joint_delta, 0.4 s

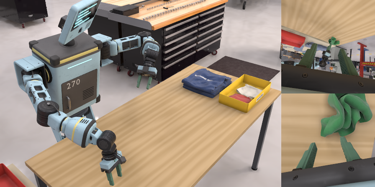R joints 94 24 -101 49 -92 66 15, 655 -258 113, 20 -1 -98, 22 -97 6, 56. L joints 100 82 -87 128 -66 49 149, 385 235 298, 27 -69 -67, 93 37 0, 51. Torso joints 505. Base. Camera 1406 -871 1138, -59 63 -51, 74 68 -2

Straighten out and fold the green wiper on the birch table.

R498510484556449467738500 B500500500
